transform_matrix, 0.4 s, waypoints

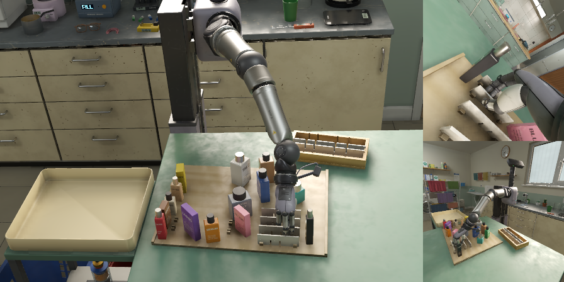R 282 -771 44, -1 -9 -100, -8 -99 9, 13, tips 13 27 104, 20 52 105, 6 52 105, -8 34 55. Base. Camera 268 -1876 1102, -13 81 -57, 99 10 -8
matrix: 0.996 -0.083 -0.010 0.282 -0.084 -0.993 -0.086 -0.771 -0.003 0.087 -0.996 0.044; gripper: 0.013; thumb: 0.013 0.027 0.104; index: 0.020 0.052 0.105; middle: 0.006 0.052 0.105; ring: -0.008 0.034 0.055
base: 0.000 0.000 0.000

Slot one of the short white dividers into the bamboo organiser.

matrix: 0.996 -0.086 -0.014 0.281 -0.087 -0.993 -0.086 -0.771 -0.007 0.086 -0.996 0.038; thumb: 0.013 0.026 0.104; index: 0.020 0.053 0.105
